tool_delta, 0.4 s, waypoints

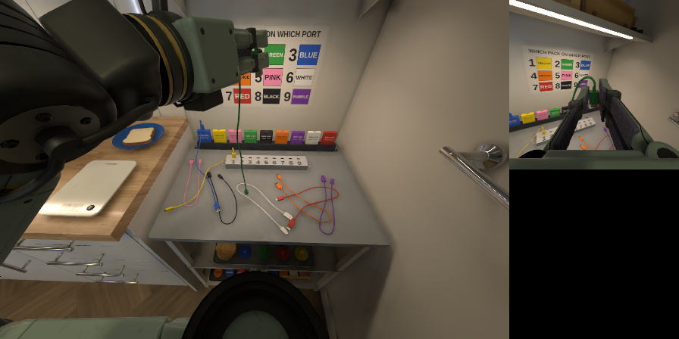R -5 52 302, 50 9 86, 86 -17 -48, 16. Base. Head 1 45. Camera 529, 0 70 71, 100 0 0

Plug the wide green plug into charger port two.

R526516478499500518484 B500500500 E499500
